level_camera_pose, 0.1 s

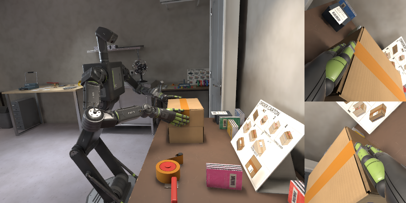R 116 334 1089, 42 15 90, 81 38 -44, 31, tips 56 104 74, 27 144 96, 4 155 100, -18 145 97, -40 123 85. L 141 330 1286, 21 14 -97, -89 -37 -25, 31, tips 55 -104 74, 27 -144 96, 4 -155 100, -17 -145 97, -40 -121 88. Base. Camera 528, -2 23 97, 100 7 0
R529583522542515590581538456031t500500500i500500500m500500500r500500500l500500500 L535582572521514403411463475031t500500500i500500500m500500500r500500500l500500500 B500500500

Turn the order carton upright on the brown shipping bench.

R529583525541514590581539457029t501500500i500499501m500499502r500500501l501500500 L535582569521514403411462476030m500502502r500500501l499498498
